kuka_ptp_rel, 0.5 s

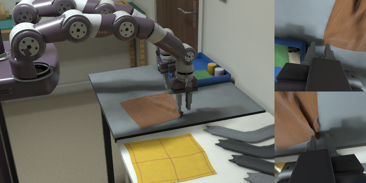R joints -5 79 6 42 1 54 -85, 608 -138 41, -3 1 -100, 100 0 -3, 29. L joints -12 82 8 35 -1 52 -78, 629 73 40, 8 0 -100, -100 0 -8, 29. Torso joints 772. Base. Camera 127 -1410 766, 20 88 -43, 97 -25 -5

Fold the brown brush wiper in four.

R: PTP_REL {A1 -0.11, A2 -1.89, A3 0.75, A4 1.54, A5 -0.42, A6 -1.02, A7 0.37}
L: PTP_REL {A1 0.05, A2 -1.57, A3 0.52, A4 1.13, A5 0.00, A6 -0.08, A7 -0.05}
